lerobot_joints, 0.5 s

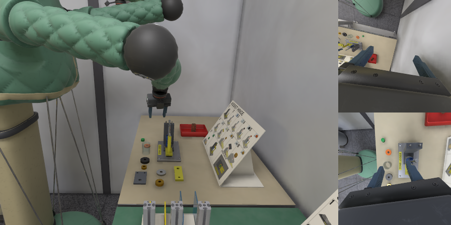R joints 83 31 -109 120 -103 51 -12, 559 62 218, -8 38 -92, 98 21 0, 60. L joints 99 -7 63 137 64 102 46, 301 577 641, 0 0 -100, 0 100 0, 110. Torso joints 864. Base. Camera 586 -992 602, 3 94 -33, 100 -2 3
{"right_j1.pos": 83.5, "right_j2.pos": 31.3, "right_j3.pos": -109.5, "right_j4.pos": 119.9, "right_j5.pos": -102.7, "right_j6.pos": 50.9, "right_j7.pos": -12.2, "right_grip.pos": 55, "left_j1.pos": 98.6, "left_j2.pos": -7.2, "left_j3.pos": 63.3, "left_j4.pos": 136.8, "left_j5.pos": 63.8, "left_j6.pos": 102.3, "left_j7.pos": 45.6, "left_grip.pos": 100, "t1.pos": 863.6, "forward.pos": 0.0, "left.pos": 0.0, "turn_left.pos": 0.0}

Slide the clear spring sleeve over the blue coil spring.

{"right_j1.pos": 76.4, "right_j2.pos": 31.4, "right_j3.pos": -113.8, "right_j4.pos": 120.7, "right_j5.pos": -114.8, "right_j6.pos": 48.0, "right_j7.pos": -7.0, "right_grip.pos": 55, "left_j1.pos": 98.5, "left_j2.pos": -7.3, "left_j3.pos": 63.3, "left_j4.pos": 136.7, "left_j5.pos": 63.8, "left_j6.pos": 102.3, "left_j7.pos": 45.8, "left_grip.pos": 100, "t1.pos": 863.2, "forward.pos": 0.0, "left.pos": 0.0, "turn_left.pos": 0.0}
